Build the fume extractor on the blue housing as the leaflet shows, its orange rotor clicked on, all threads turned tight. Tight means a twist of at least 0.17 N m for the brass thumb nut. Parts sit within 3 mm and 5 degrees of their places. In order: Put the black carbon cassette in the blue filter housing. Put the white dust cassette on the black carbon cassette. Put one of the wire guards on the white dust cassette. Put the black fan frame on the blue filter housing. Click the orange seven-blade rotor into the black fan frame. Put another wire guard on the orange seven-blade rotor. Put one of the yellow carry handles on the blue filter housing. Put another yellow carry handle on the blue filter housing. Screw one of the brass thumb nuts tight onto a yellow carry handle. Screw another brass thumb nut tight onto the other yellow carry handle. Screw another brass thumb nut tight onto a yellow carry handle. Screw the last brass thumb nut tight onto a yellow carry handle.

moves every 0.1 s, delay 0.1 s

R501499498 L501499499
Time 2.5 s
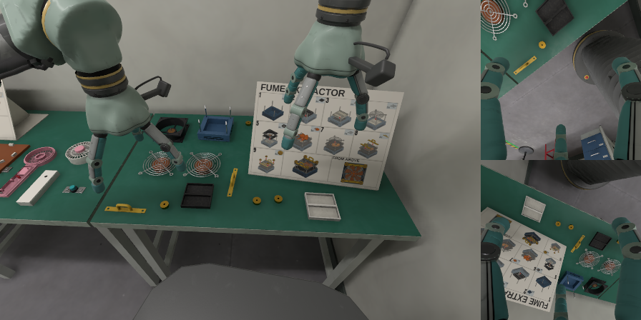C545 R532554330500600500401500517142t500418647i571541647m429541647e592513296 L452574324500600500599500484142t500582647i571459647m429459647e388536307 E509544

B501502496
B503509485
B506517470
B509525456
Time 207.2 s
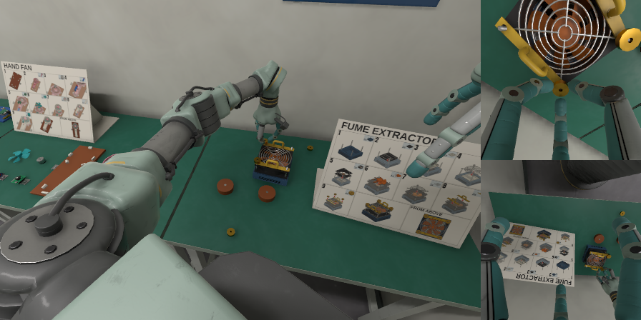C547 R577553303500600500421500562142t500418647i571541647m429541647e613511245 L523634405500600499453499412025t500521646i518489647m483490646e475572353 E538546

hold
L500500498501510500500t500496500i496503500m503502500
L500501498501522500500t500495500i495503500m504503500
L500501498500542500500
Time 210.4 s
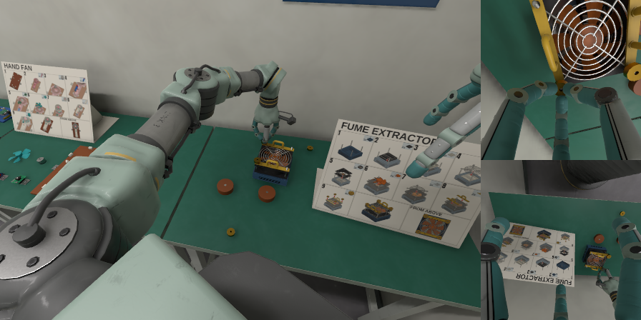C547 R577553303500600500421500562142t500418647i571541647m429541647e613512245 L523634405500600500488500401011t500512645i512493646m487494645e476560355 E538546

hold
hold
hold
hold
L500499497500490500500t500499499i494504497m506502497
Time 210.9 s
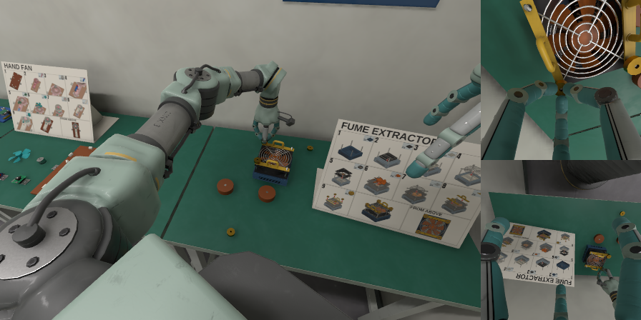C547 R577553303500600500421500562142t500418647i571541647m429541647e613512245 L523634405500600499486499401011t500512645i512493646m487494645e476560355 E538546

L500498497500478500500t500503500i499501499m502500499
L500498497500458500500t500507502i504498501m496497501
L500498497500442500500t500508502i506496501m494496501e503508498
L499498497500430500500t500507503i507495502m493496502
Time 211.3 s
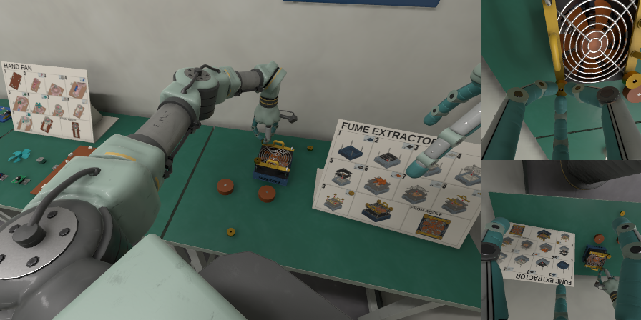C547 R577553303500600500421500562142t500418647i571541647m429541647e613512245 L524634405500600499525499403018t500518646i514492646m486492646e475560354 E538546

L499498497500426500500t500504501
L499498497500424501500t500501500i502499500m499499500
L500498498500424501500
L500498498501424500500
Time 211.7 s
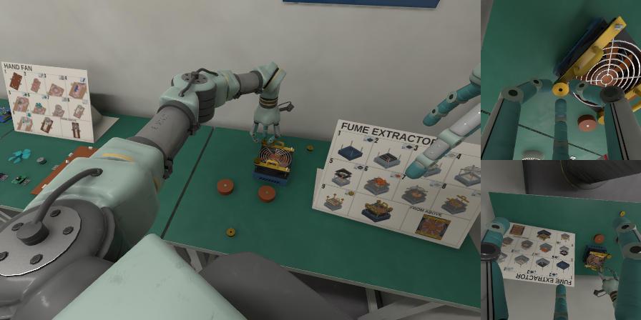C547 R577553303500600500421500562142t500418647i571541647m429541647e613512245 L523634405500600499590500457026t500521647i518489647m482489646e475562354 E538546

L500498498501424500500
L500498498501424500500
L499498498500424500500
L500498498500424500500
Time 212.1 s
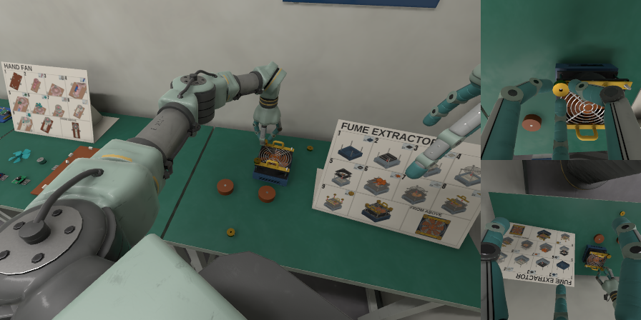C547 R577553303500600500421500562142t500418647i571541647m429541647e613512245 L523634405500600500590500543026t500521646i518489646m482489646e474564354 E538546

L499498497500423500500
L500498497500423500500
L499498497500424500500
L500498498500424500500e506510497
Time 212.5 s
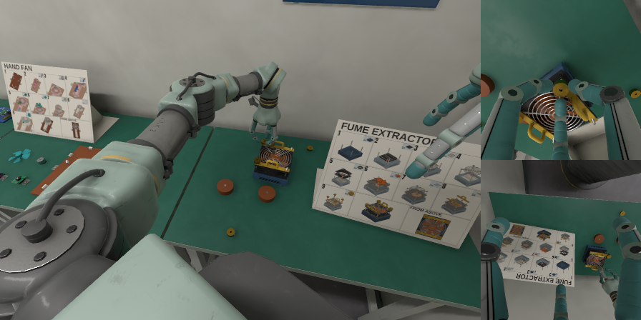C547 R577553303500600500421500562142t500418647i571541647m429541647e613512245 L523634405500600500524500597026t500521646i518489646m482489646e474565354 E538546

L500498498500424500500
L500498498500424500500
L500498498500424500500
L500498498500424500500
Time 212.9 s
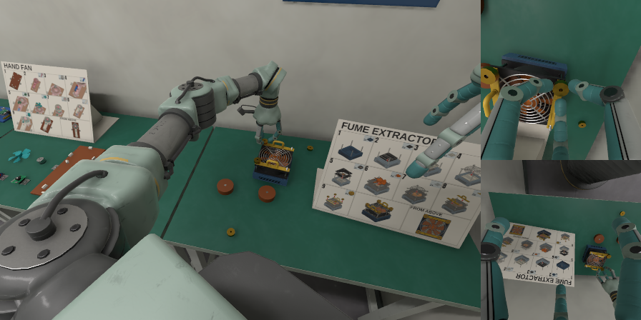C547 R577553303500600500421500562142t500418647i571541647m429541647e613512245 L523634405500600500440500580026t500521646i518489646m482489646e474568354 E538546

L500498497500424500500
L499499497500424500500
L499499497500424500500
L500498498500424500500
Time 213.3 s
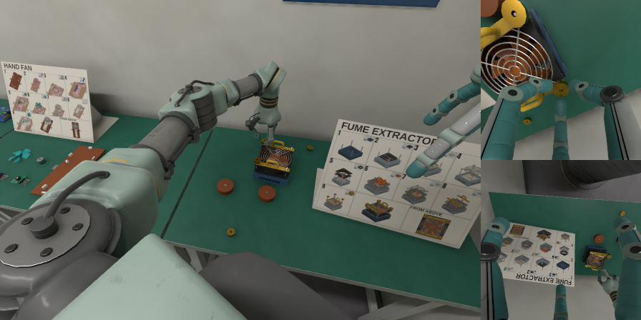C547 R577553303500600500421500562142t500418647i571541647m429541647e613512245 L523634405500600500400500504026t500521646i518489646m482489646e474570353 E538546

L500498498500424500500
L500498498500424500500
L500498498500427500500
L500498498500448500500
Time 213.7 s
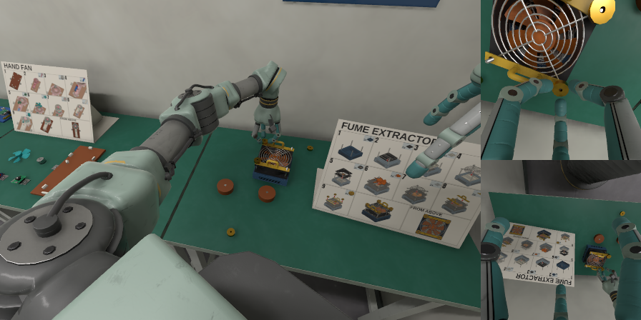C547 R577553303500600500421500562142t500418647i571541647m429541647e613512245 L523634405500600500433500426026t500521646i518490646m482489646e475572353 E538546

L500498498500472500500
hold
hold
hold
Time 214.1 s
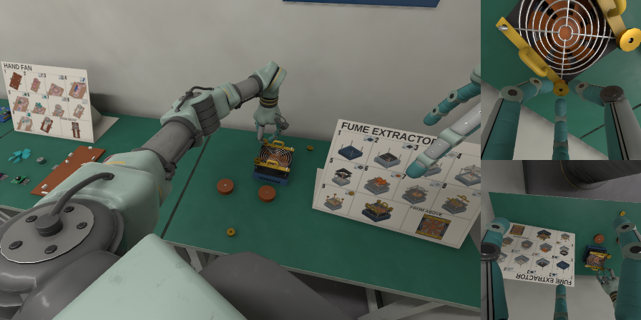C547 R577553303500600500421500562142t500418647i571541647m429541647e613512245 L523634405500600500453500412026t500521646i518490646m482489646e475572353 E538546

hold
L499500497500510500500t500495500i496502500m503502500
L499502497500522500500
L499501498500542500500m503502500
L500500498501558500500t500501500i496502500m504502500
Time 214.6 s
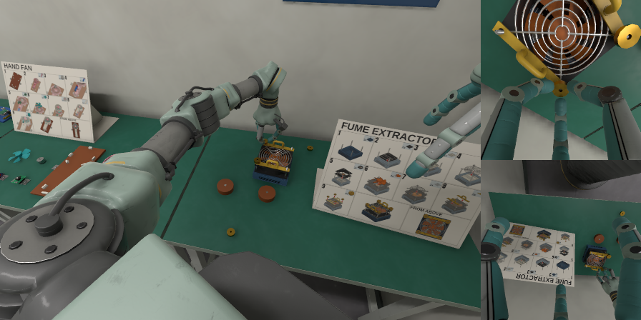C547 R577553303500600500421500562142t500418647i571541647m429541647e613512245 L523635404500600499441500420020t500517647i516491646m484491646e475572353 E538546

L500499498501569500500t500498499i498502499m503501499
L500499498500574500500t500494498i494505497m507502497
L500499498500576500500t500493497
L500499498500576500500
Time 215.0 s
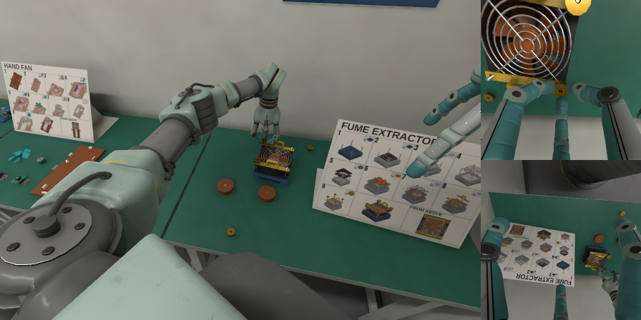C547 R577553303500600500421500562142t500418647i571541647m429541647e613512245 L523635405500600500401500485017t500516646i514491646m485493646e474569353 E538546

L500499498500576500500t500495498i495505497
L500499497500576500500t500496498e506498499
L500499497500576500500
L500500497500576500500
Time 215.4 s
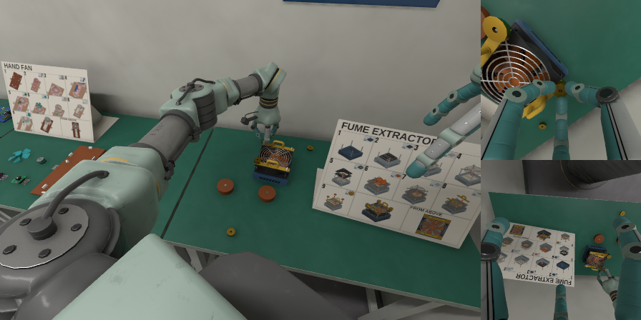C547 R577553303500600500421500562142t500418647i571541647m429541647e613512245 L523635405500600500419500559016t500515646i514492646m486493646e474568354 E538546

L499500498501576500500t500497499i495503498m505502498
L499501498501577500500t500497499i495503497m505502498
L499501498500577500500t500496499i493503497m506502497
L499501498500576501500i493504497
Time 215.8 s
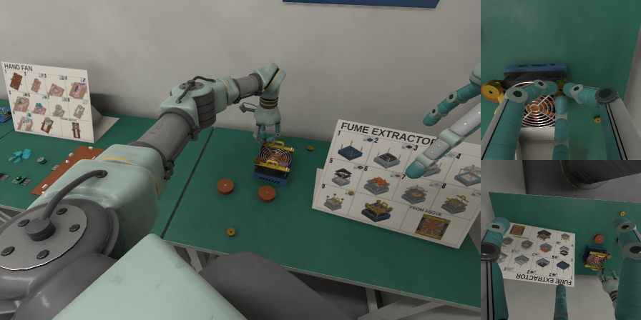C547 R577553303500600500421500562142t500418647i571541647m429541647e613512245 L524635405501600500494500600011t500512644i512493645m488494645e474566354 E538546

L499501498500576500500
L499501498500576500500
L499501498500576500500m507503497
L500501498500576500500
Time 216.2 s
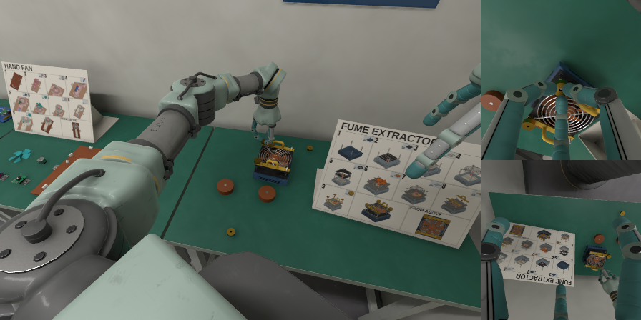C547 R577553303500600500421500562142t500418647i571541647m429541647e613512245 L523634405500600500581500559011t500512644i512492645m487494645e475564354 E538546

L500501498500577500500
L500501498500577500500
L500501498500577500500
L500501498500576500500
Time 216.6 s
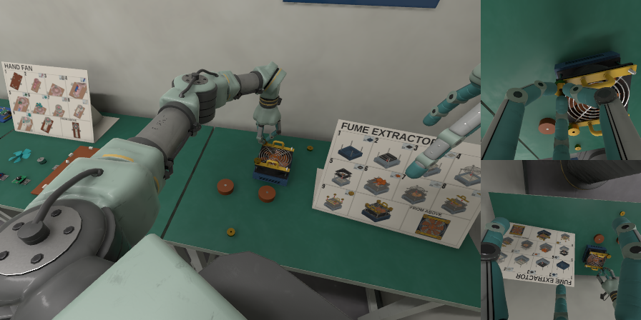C547 R577553303500600500421500562142t500418647i571541647m429541647e613512245 L524634405500600500597500475011t500512645i512492645m487494645e475562355 E538546

L500501497500576500500
L500501497500576500500
L500501497500577500500
L500501497500573500500
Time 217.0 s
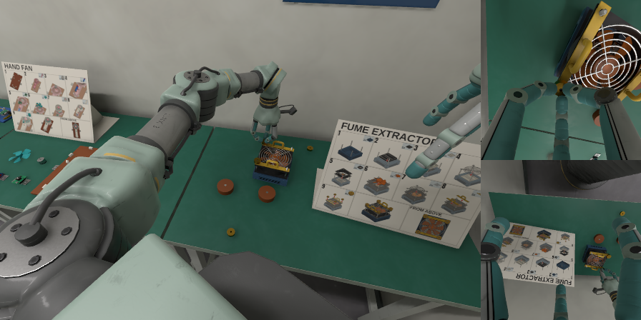C547 R577553303500600500421500562142t500418647i571541647m429541647e613512245 L524635405500600500542500409011t500512645i512492645m487494645e476561355 E538546

L500501497500552500500
L499501497500528500500
hold
hold
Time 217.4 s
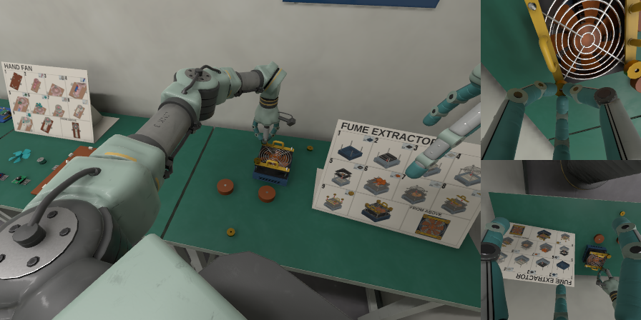C547 R577553303500600500421500562142t500418647i571541647m429541647e613512245 L524635405500600500487500401011t500512645i511491645m486495645e476560355 E538546

hold
hold
L499499497500490500500t500499499i496505497m506501497
L499497497500478500500t500504500i502501499m501498499
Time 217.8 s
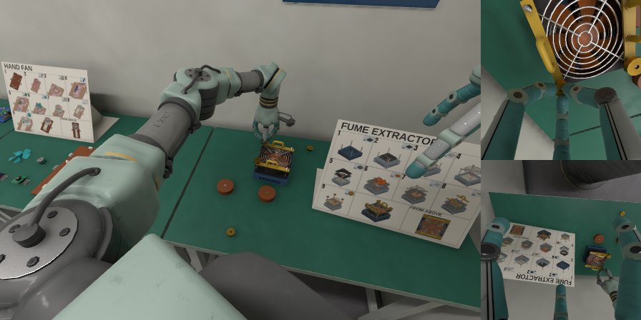C547 R577553303500600500421500562142t500418647i571541647m429541647e613512245 L524634405500600500486500401011t500512645i511491645m486495645e476560355 E538546

L499497497500458500500t500511502i508497501m494494501e503506499
L500496497500442500500t500513502i510495501m491493502
L500497497500431500500
L500497498500427500500m495497501
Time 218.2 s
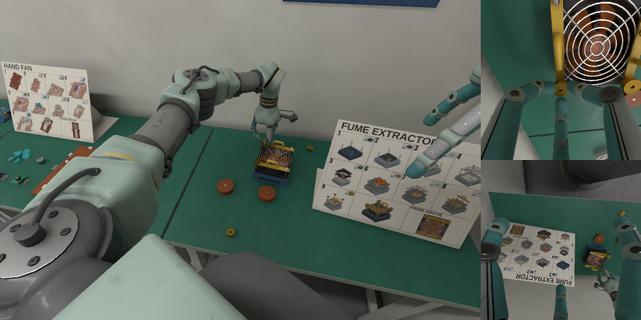C547 R577553303500600500421500562142t500418647i571541647m429541647e613512245 L524634404500600499535499406027t500522646i518489646m482489646e475561354 E538546

L499498498500425500500
L499498498500424500500
L499498498500424500500
L500498498500424500500
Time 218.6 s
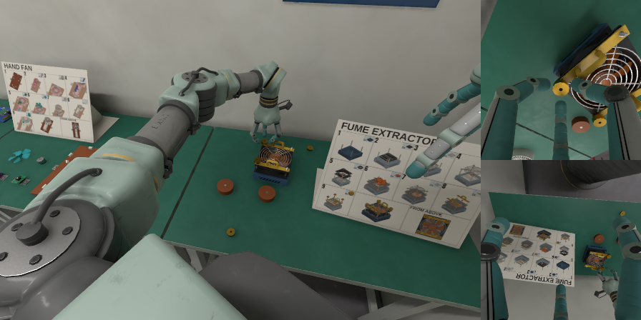C547 R577553303500600500421500562142t500418647i571541647m429541647e613512245 L523634405500600499594499467034t500525646i522487646m478487647e474562354 E538546

L500498498500425501500
L500498497500425500500
L500498497500425500500
L499499497500427500500e503510498
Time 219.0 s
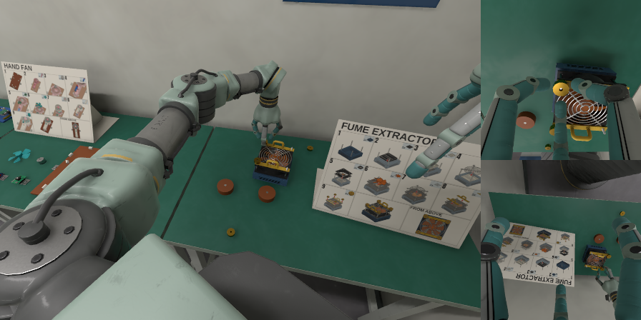C547 R577553303500600500421500562142t500418647i571541647m429541647e613512245 L523634405500600500586500551034t500525646i522487646m478487647e474563354 E538546

L499501498500438500500
L500503498500452500500
L500505498500469501500
L500506498500481501500
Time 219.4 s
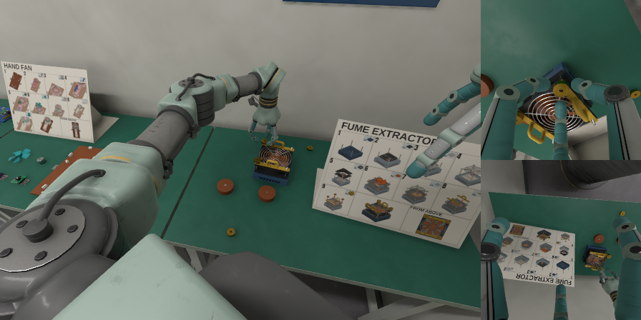C547 R577553303500600500421500562142t500418647i571541647m429541647e613512245 L523635405501600500534500594034t500525646i522487646m478487647e474566354 E538546

hold
L500501497501496500500
L500499497
hold
